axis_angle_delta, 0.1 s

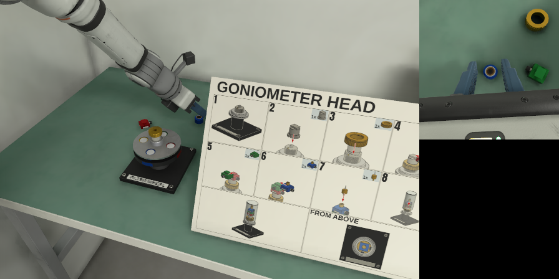R 744 -175 44, 53 -38 -76, -59 -81 0, 36. Base. Camera 54 -404 527, 75 21 -63, 27 -96 0

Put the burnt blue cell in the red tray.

position: 0.0 0.0 -0.6; rotation: 0.16 -0.16 -0.97 0.2
base: 0.0 0.0 0.0
